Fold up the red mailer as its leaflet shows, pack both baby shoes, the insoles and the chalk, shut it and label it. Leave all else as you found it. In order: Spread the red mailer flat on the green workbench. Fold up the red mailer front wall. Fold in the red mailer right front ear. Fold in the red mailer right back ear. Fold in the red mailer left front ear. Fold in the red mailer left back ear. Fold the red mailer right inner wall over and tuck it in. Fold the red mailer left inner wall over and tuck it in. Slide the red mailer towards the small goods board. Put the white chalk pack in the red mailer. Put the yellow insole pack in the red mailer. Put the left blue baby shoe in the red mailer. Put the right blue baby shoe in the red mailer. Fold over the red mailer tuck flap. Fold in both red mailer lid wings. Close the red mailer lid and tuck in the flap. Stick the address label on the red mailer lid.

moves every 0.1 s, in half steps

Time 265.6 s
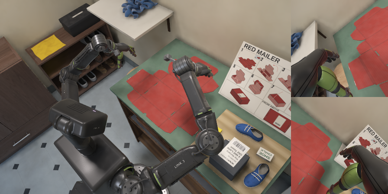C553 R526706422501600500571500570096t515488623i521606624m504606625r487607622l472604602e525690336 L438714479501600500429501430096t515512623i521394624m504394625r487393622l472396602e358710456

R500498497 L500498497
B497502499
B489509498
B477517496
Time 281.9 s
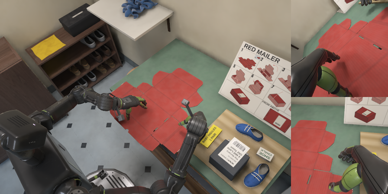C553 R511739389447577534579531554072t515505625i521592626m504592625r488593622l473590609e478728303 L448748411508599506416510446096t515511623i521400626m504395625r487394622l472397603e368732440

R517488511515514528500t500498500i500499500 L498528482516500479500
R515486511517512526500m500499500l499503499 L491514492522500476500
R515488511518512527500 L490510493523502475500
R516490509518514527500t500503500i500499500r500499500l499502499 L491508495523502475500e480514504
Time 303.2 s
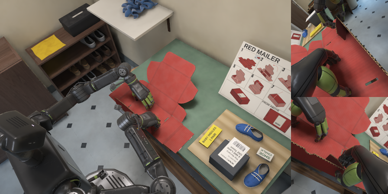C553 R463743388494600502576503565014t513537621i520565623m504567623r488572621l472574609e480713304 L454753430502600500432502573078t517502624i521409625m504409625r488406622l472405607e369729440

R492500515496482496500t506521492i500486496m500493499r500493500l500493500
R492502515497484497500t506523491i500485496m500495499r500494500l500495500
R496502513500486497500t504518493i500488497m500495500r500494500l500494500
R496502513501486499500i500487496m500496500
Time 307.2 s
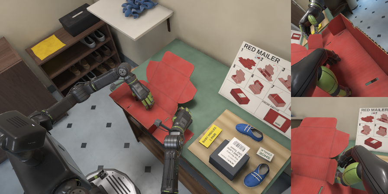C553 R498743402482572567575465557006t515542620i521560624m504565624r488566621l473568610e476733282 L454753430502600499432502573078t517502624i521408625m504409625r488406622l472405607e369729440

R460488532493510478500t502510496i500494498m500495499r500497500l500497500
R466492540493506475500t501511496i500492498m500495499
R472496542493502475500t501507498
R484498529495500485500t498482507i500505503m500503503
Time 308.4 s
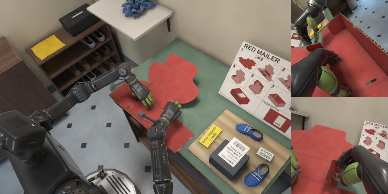C553 R491741412504578562568452556017t515531625i521564625m504563625r488563621l473565610e475737294 L454753430502600500432501573078t517502624i521408625m504409625r488406622l472405607e369729440

R484522547490502472500t500501500i500498500
R489526542492506473500e491512546
R494516524494506483500e494506527
R500502506498502496500t500498500i500501500m500502500r500502500l500502500
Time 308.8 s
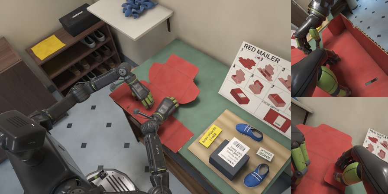C553 R489746419519579558560444557015t514532625i521562625m504562625r488563621l473565610e473740303 L454753430502600499432501573078t517501624i521408625m504408625r488406622l472405607e369729440

R508486488500502508500
R517474475499504518500t501495500i500504500m500504500r500504500l500503500
R524468471497502521500
R528472469495502520500t501493499i500505500m500504500r500504500l500504500
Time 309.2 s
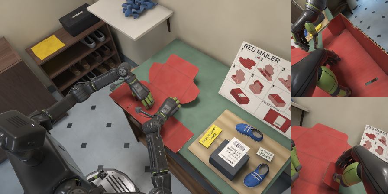C553 R491742416513581557566450556021t515529625i521564625m504565625r488566621l473567610e475736300 L454753430502600499432501573078t517501624i521408625m504408625r488406622l472405607e369729440

R530478470492502517500t500497500
R531482472489500515500t500496500i500504500m500504500r500504500l500505500
R531482472486498512500i500503500m500503500
R526480469485496513500t500497500i500504500m500504500r500504500l500504500
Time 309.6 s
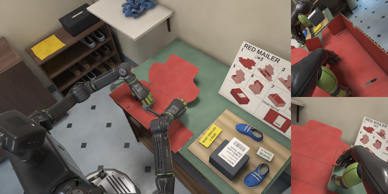C553 R498737408502587550572464560031t515523624i521570625m504570625r488570621l473573610e478729296 L454753430502600499432501573078t517501624i521408625m504408625r488406622l472405607e369729440

R518474468481492515500
R507470471481490515500
R502478483489492509500
hold
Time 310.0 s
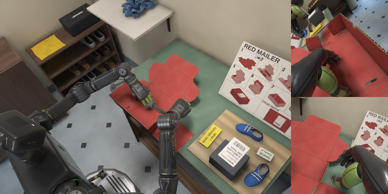C553 R500732402491591540571478567036t515521624i521573625m504572625r488573621l473575610e479722295 L454753430502600499432501573078t517501624i521408625m504408625r488406622l472405607e369729440

hold
hold
R492510503497488497500e501494496
R483518504495474493500t500501500i500499500r500499500l500499500
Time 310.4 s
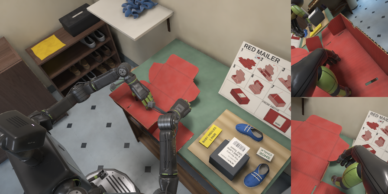C553 R500732402490592539570478568036t515521624i521573625m504572625r488573621l473575610e479722295 L454753430502600499432501573078t517501624i521408625m504408625r488406622l472405607e369729440

R480510504494468492500
R478500504494466492500t500502500
R476492505495464490500t500501500i500499500m500499500
R478492504495464490500r500499500
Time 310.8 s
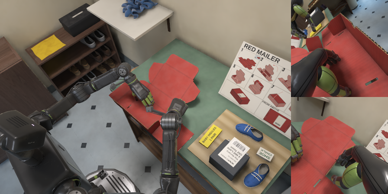C553 R495734402487594531546478586034t515523624i521572626m504572625r488572621l473574610e480721295 L454753430502600499432501573078t517501624i521408625m504408625r488406622l472405607e369729440

R478494504494464492500
R478494504494464492500t500501500r500497500l500496500
R476492505494464492500i500498500m500499500r500499500l500499500
R478490507495464490500i500499500l500499500
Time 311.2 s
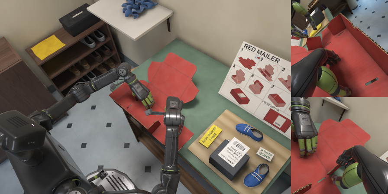C553 R489733402486596523519480596032t515523624i521571626m504571625r488570621l473572610e480720299 L454753430502600499432502573078t517501624i521408625m504408625r488406622l472405607e369729440

R479492505495466490500t500505499i500497499m500498499
R478492504492466490500t500501500i500499500m500499500
R476492505492464490500
R476492505494464492500i500501500m500501500r500499500l499499500
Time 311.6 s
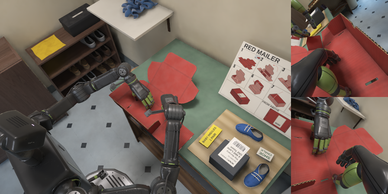C553 R484731403488598515491484598029t515525624i521569625m504570625r488570621l473572610e479718305 L454753430502600499432502573078t517501624i521408625m504408625r488406622l472405607e369729440

R478492504495464490500i500499500m500499500
R478492504495466490500m500500501
R476494505494466492500t500505499i500497500m500499500r500499500
R475494504494464492500t499500500i501500500l500499500
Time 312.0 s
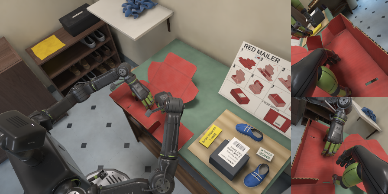C553 R479729403491599508464489593028t515526624i521568625m504570626r488569621l472571610e478715312 L454753430502600499432501573078t517501624i521408625m504408625r488406622l472405607e369729440

R475496504494464492500t499500500i501500500m500498500
R476498505492466490500t500499500i499500500m500500501r500499500
R475506507494466489500t500504500i499497500m500499500
R475522507495466490500t500501500i500499500e491494524
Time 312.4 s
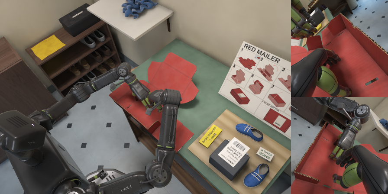C553 R475729404496600503442496582027t515526624i521568625m504569626r488568621l472571610e476713320 L454753430502600499432502573078t517501624i521408625m504408625r488406622l472405607e369729440

R479554508497476494500
R485584511497490497500t500498500
R489600509i500501500
R493596507500500500500
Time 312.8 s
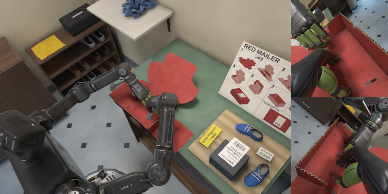C553 R471743405500600500431500572025t515527624i521567625m504568625r488568621l472571610e475720321 L454753430502600499432501573078t517501624i521408625m504408625r488406622l472405607e369729440

R497570503
R499538501
R500522500
R500522500
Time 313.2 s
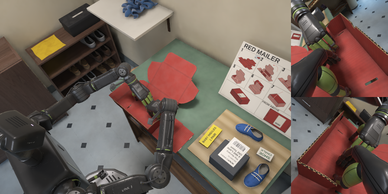C553 R470753406500600501431500572026t515526624i521567625m504568625r488567621l472571610e474724320 L453753430502600500432501573078t516501624i521408625m504408625r488406622l472405607e369729440

Rt501504500i500498500m500499500
Rt501509498i500495499m500497499
Rt501512498i500493499 L497522503
L497484503
Rt501510498i500497499m500499500 L497440503
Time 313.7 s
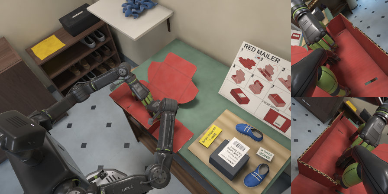C553 R471753405501600500431500572020t515529623i521562624m504565624r488568621l472571610e474724320 L453752430500600500432501573077t515500624i521408625m504407625r488406622l472405607e370728440

Rt500506499i500501500 L496402502500498500500
Rt499497501i500507501m500503501 L489400501497492500500t500498500r500502500l500502501e505448510
Rt498496502m500503501 L477430498493482502500t500494501i500503501m500501500e482472516
Rt498496502 L480470501493484502500t500498500i500501500m499500500
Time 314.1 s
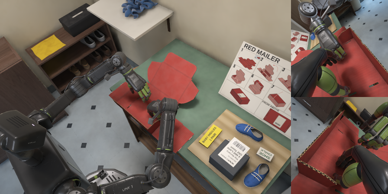C553 R471753406501600500431500572023t516528624i521565625m504566625r488568621l472571610e474724320 L451733430500600497427502568075t515497624i521408626m504407626r488408622l472406608e370719443

Rt499497501i500504501 Lt500501500m500502500
Rt499498501i500501501 L500500500t500502500
R501522499
hold
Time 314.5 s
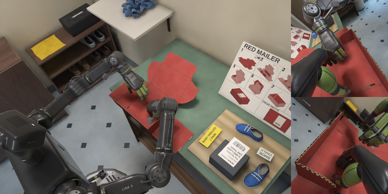C553 R470753406501600500431500572027t516525625i521567626m504567625r488568621l472571610e474724321 L450732430500600496425503566074t515497625i521409625m504409626r488408622l472407608e369719443

R500500500500500500500
hold
Rt499500500i500500499
hold
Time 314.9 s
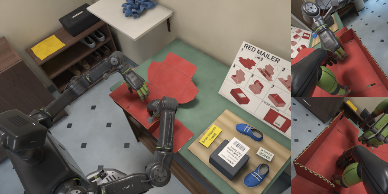C553 R470753406501600499431501572028t515524625i521568626m504567625r488568621l472571610e474724321 L450732430500600496425503566074t515497625i521409625m504409626r488408622l472407608e369719443

Rt499501500 L497496497
Rt499502499
R500508497 L493496499497494500500
R500518497 L486492498494488500500t500499500i500502500m500502500r500502500l500502501
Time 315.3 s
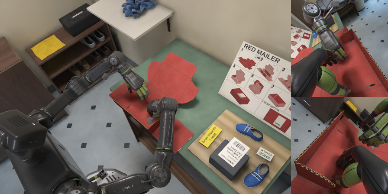C553 R470753406501600500431501572027t515525624i521567625m504567625r488568621l472571610e474724320 L449732430500600495424503565074t515497625i521409625m504409626r488408622l472407608e368719444

R500522497 L476494497492480500500t500497500m500501500
L467498497487472499500t500501500i500501500r500501500l500501500
Ri500500501 L462502497484466499500t500495500i500503500m500502499r500502500l500502501
Rt500502501 L460504496483466501500t500501500i500501500m500501500r500501500
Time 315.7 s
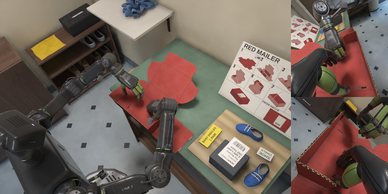C553 R470753406501600500431501572027t514525624i521568625m504568625r488568621l472571610e474724320 L444731429502599488414508551071t515496625i521410625m504410626r488410622l473410609e358724447

L462504495485468502500t500497500i500503500m500504500r500503500l500501500
L462502495485466502500t500495500i500504500m500502500r500504500l500503500
R500522497t500503500 L460502496485466502500t500501500i500501500r500501500l500501500
L460504496483466501500t500500499i500501500m500501500r500504500l500503500
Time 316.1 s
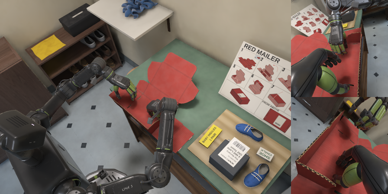C553 R470753406501600500431501572026t514526625i521567626m504568625r488568621l472571610e474724320 L434732428507597476403512522063t515492625i521414625m504413625r488414622l473413609e346730450

Rt501503500 L462504495483468501500t500490500i500506500m500504500
L462502495485468502500t500496500i500505500m500505500r500505500l500504500
L462502495485466502500t500499500i500501500m500501500
L460504496486466501500t500493499i500504500m500503500r500504500l500503500
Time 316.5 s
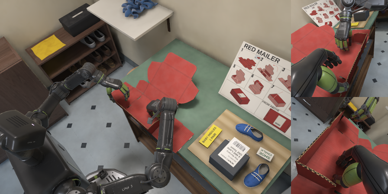C553 R470753406501600500431501572026t514526625i521567626m504568625r488568621l472571610e474724320 L427732426513594468401513499055t515487625i521419625m504417625r488417622l473416609e333733451

L460504496486468501500t500499500i500501500m500501500
Rt501503499i500501500 L462502495483468501500t501487499i500508500m500504500r500503500l500503500
L462504495483466501500t500501500i500501500m500501500
Rt501504499 L462504495485466502500t501490499i500506500m500503500r500503500l500503500
